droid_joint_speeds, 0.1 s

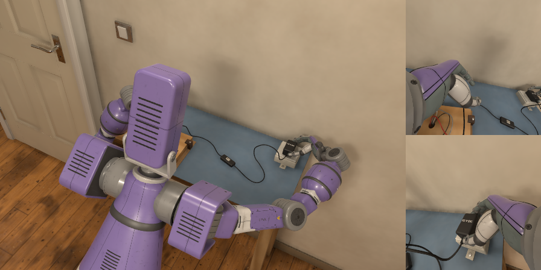R joints 85 42 -19 51 93 -77 0, 643 -313 72, -10 77 -63, 99 9 -4, 56, tips 17 10 124, 25 81 125, 8 81 125, -10 44 56. L joints 67 34 -5 132 53 -91 76, 510 127 195, 21 -74 -64, -96 -27 0, 20, tips 15 -22 124, 15 -71 125, 7 -43 74, -10 -40 66. Torso joints 350. Base. Camera -456 -426 1202, 63 30 -72, 46 -89 3

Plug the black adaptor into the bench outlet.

[-0.04, -0.04, 0.01, -0.10, 0.00, 0.03, -0.12, 0.57, 0.020, 0.008, 0.006, 0.000, 0.000, 0.000, 0.000, 0.000, 0.000, 0.000, 0.000, 0.000, 0.00, 0.00, 0.00, 0.00, 0.00, 0.00, 0.00, 0.79, 0.000, 0.000, 0.000, 0.000, 0.000, 0.000, 0.000, 0.000, 0.000, 0.000, 0.000, 0.000, -0.001, 0.000, 0.000, 0.00]
